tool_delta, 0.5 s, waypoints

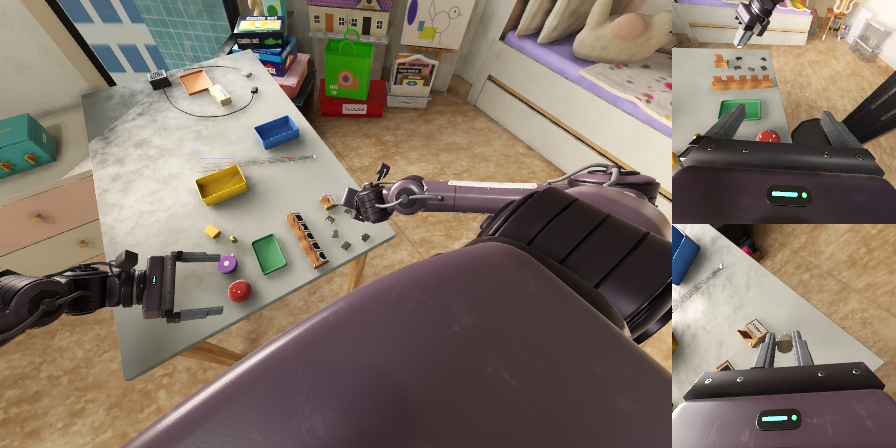R 57 637 457, -13 80 59, 93 30 -20, 24. L -252 553 192, 86 46 22, 27 -4 -96, 110. Camera 700, 0 85 52, 100 0 0

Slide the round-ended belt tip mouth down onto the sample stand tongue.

R513464506499442552476 L500500500500500500500
